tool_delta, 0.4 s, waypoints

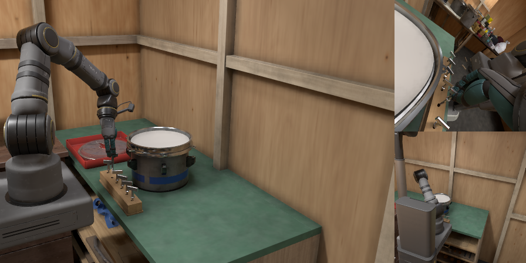R -267 491 1218, 4 100 3, 6 3 -100, 1, tips 13 32 104, 20 46 105, 6 46 105. Base. Camera 618, 1 32 95, 100 -2 0

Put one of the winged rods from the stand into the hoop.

R548441372516495445499t501510496i498495497m499494497
